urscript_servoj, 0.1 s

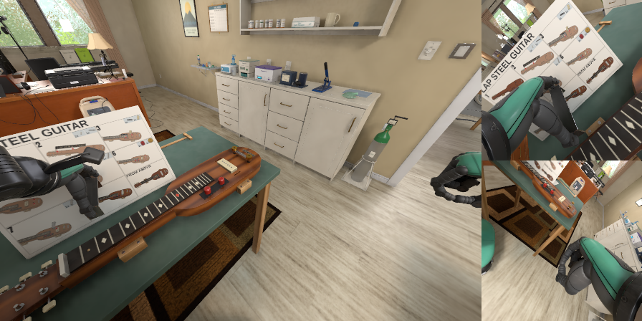R joints -13 64 51 108 103 -96 -43, 367 -440 1010, 1 1 -100, 63 78 2, 0, tips 17 40 106, 19 52 108, 7 44 68, -10 41 60, -22 40 54. L joints 93 99 -86 137 49 -75 76, 427 388 957, 10 5 -99, -85 -52 -11, 96, tips 16 18 119, 22 -119 118, 4 -112 123, -15 -122 114, -28 -103 103. Torso joints 224. Base. Head 0 30. Camera 153 1 1287, 78 0 -62, 0 -100 0
servoj([-0.2298, 1.1254, 0.8927, 1.8921, 1.7952, -1.6726, -0.7516]) # right
rq_move(255) # right
set_thumb([0.017, 0.040, 0.106]) # right
set_index([0.019, 0.052, 0.108]) # right
set_middle([0.007, 0.044, 0.068]) # right
set_ring([-0.010, 0.041, 0.060]) # right
set_little([-0.022, 0.040, 0.054]) # right
servoj([1.6304, 1.7250, -1.4938, 2.3872, 0.8500, -1.3098, 1.3182]) # left
rq_move(0) # left
set_thumb([0.016, 0.018, 0.119]) # left
set_index([0.022, -0.119, 0.118]) # left
set_middle([0.004, -0.112, 0.123]) # left
set_ring([-0.015, -0.122, 0.114]) # left
set_little([-0.028, -0.103, 0.103]) # left
set_torso([0.224])
set_base([0.000, 0.000, 0.0000])
set_head([-0.0006, 0.5236])

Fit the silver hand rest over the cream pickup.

servoj([-0.2293, 1.1299, 0.8880, 1.8875, 1.7960, -1.6704, -0.7530]) # right
set_thumb([0.018, 0.042, 0.105]) # right
set_index([0.020, 0.051, 0.107]) # right
set_middle([0.007, 0.044, 0.067]) # right
set_little([-0.021, 0.040, 0.054]) # right
servoj([1.6303, 1.7213, -1.4937, 2.3849, 0.8498, -1.3112, 1.3190]) # left
set_thumb([0.015, 0.015, 0.120]) # left
set_index([0.023, -0.119, 0.118]) # left
set_middle([0.004, -0.104, 0.125]) # left
set_ring([-0.014, -0.122, 0.114]) # left
set_base([-0.004, 0.003, -0.0183])
